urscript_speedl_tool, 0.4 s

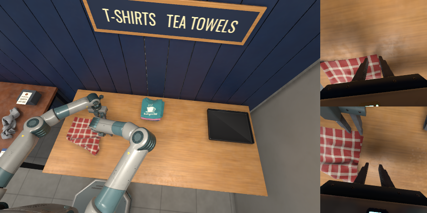R -345 1075 329, -3 100 7, 99 4 -10, 39. L -434 1133 472, -5 99 -15, 100 3 -9, 41. Base. Camera 1970, 3 88 47, 100 -4 0

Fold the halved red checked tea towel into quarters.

speedl(in_tool([0.000, -0.001, 0.000, 0.00, 0.00, 0.00]), a=5) # right
rq_move(178) # right
speedl(in_tool([0.001, -0.003, 0.013, 0.00, 0.00, 0.00]), a=5) # left
rq_move(174) # left
set_base([0.000, 0.000, 0.000])
